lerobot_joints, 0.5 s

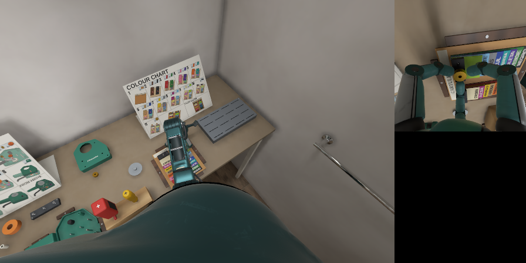R joints -23 20 77 -10 -64 -163, 509 163 34, -9 -1 -100, -99 -12 10, 28, tips 0 -22 137, 19 11 136, -19 11 136. Torso joints 810. Base. Head 9 57. Camera 99 11 831, 53 8 -84, 15 -99 0
{"j1.pos": -22.6, "j2.pos": 19.7, "j3.pos": 77.1, "j4.pos": -10.0, "j5.pos": -63.7, "j6.pos": -162.6, "grip.pos": 19, "thumb_x.pos": 0.0, "thumb_y.pos": -21.8, "thumb_z.pos": 136.6, "index_x.pos": 19.5, "index_y.pos": 11.2, "index_z.pos": 136.4, "middle_x.pos": -19.3, "middle_y.pos": 11.2, "middle_z.pos": 135.9, "t1.pos": 809.5, "forward.pos": 0.0, "left.pos": 0.0, "turn_left.pos": 0.0, "pan.pos": 8.9, "tilt.pos": 57.3}

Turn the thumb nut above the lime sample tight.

{"j1.pos": -26.4, "j2.pos": 25.1, "j3.pos": 68.3, "j4.pos": -32.2, "j5.pos": -81.5, "j6.pos": -108.6, "grip.pos": 3, "thumb_x.pos": 0.0, "thumb_y.pos": -7.9, "thumb_z.pos": 127.9, "index_x.pos": 1.3, "index_y.pos": 0.4, "index_z.pos": 124.2, "middle_x.pos": -1.3, "middle_y.pos": 1.0, "middle_z.pos": 123.8, "t1.pos": 809.5, "forward.pos": 0.0, "left.pos": 0.0, "turn_left.pos": 0.0, "pan.pos": 8.7, "tilt.pos": 57.3}
